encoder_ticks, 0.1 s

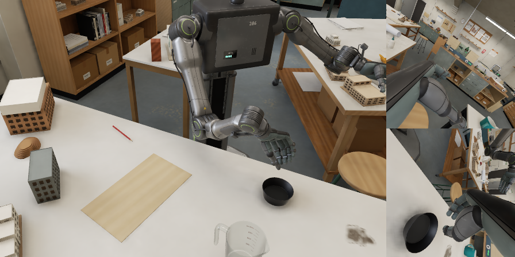R joints 35 1 100 -133 109 75, 651 -60 133, 56 23 -80, -57 80 -18, 27, tips 18 33 148, 25 78 149, 5 78 149, -15 78 145, -33 80 130. L joints 6 54 140 -3 -90 134, 577 510 325, 93 -10 -35, -12 -99 -3, 114, tips 18 13 147, 25 -124 148, 5 -124 149, -15 -125 145, -33 -123 122. Torso joints 753. Camera 1328 -677 941, -74 28 -61, 34 94 2
2450,2062,3184,531,3287,2897,27,18,33,148,25,78,149,5,78,149,-15,78,145,-33,80,130,2112,2666,3647,2017,1028,3577,114,18,13,147,25,-124,148,5,-124,149,-15,-125,145,-33,-123,122,753

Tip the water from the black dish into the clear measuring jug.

2447,2016,3174,466,3304,2895,27,18,33,148,25,78,150,5,78,149,-15,78,145,-33,80,130,2113,2665,3647,2017,1028,3575,114,18,13,147,25,-124,148,5,-124,149,-15,-125,145,-33,-123,122,753
